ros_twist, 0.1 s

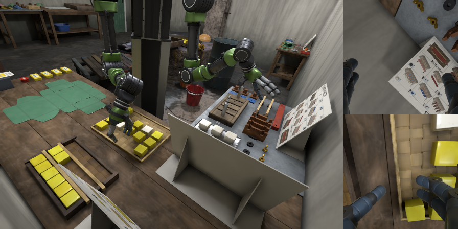R 497 -107 84, 0 -1 -100, -80 60 0, 47, tips 0 -32 145, 12 32 147, -12 32 147. L 416 548 287, 61 56 -56, -77 25 -59, 126, tips 0 75 145, 12 -74 147, -12 -74 147. Base. Camera 1061 21 622, -80 12 -58, 7 99 11

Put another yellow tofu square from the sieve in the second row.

right_twist: {linear: {x: -0.088, y: 0.265, z: -0.007}, angular: {x: -0.01, y: 0.00, z: 0.13}}
right_gripper: {position: 0.047}
right_thumb: {thumb_x: 0.000, thumb_y: 0.000, thumb_z: 0.000}
right_index: {index_x: 0.000, index_y: 0.000, index_z: 0.000}
right_middle: {middle_x: 0.000, middle_y: 0.000, middle_z: 0.000}
left_twist: {linear: {x: 0.001, y: 0.003, z: -0.002}, angular: {x: 0.00, y: 0.00, z: 0.00}}
left_gripper: {position: 0.126}
left_thumb: {thumb_x: 0.000, thumb_y: 0.000, thumb_z: 0.000}
left_index: {index_x: 0.000, index_y: 0.000, index_z: 0.000}
left_middle: {middle_x: 0.000, middle_y: 0.000, middle_z: 0.000}
cmd_vel: {linear: {x: 0.000, y: 0.000}, angular: {z: 0.00}}
